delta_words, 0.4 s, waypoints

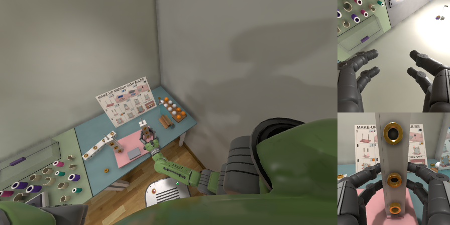R -166 752 357, -48 -1 88, 88 0 48, 37, tips 18 -25 146, 18 27 146, -18 27 146, -18 -26 146. L -838 349 -59, -69 69 23, -72 -63 -29, 56, tips 19 36 147, 18 -36 146, -18 -36 147, -18 35 147. Base. Camera 1663, 0 82 58, 100 0 0

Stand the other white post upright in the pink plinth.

R left 2 down 3 tipaway 0 open 5t500497500i500503499m500503499r500497500 L left 1 away 1 open 1t500500500i500500500m500500500r500500500 B500500500
